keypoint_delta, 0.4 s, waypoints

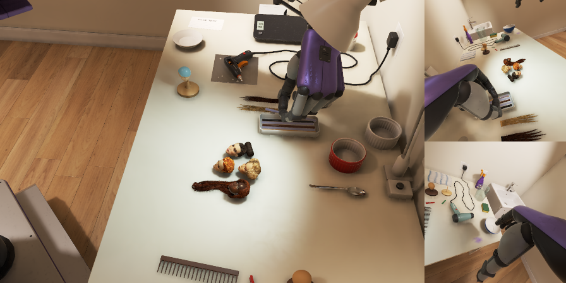R -304 603 220, 0 100 0, 63 0 -78, 168, tips 26 -19 216, 37 182 218, 7 183 219, -22 184 213, -49 181 180. L 201 802 857, -33 94 2, -8 -4 100, 0, tips 29 -69 195, 32 -93 198, 12 -79 109, -18 -75 98, -39 -73 89. Camera 1614, 0 73 68, 100 0 0

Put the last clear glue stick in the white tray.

R500500500499500500499500500i500500500m500500500r500500500 L501523499496499501496499501t500499499i500501499m500500500r500499500l501500500
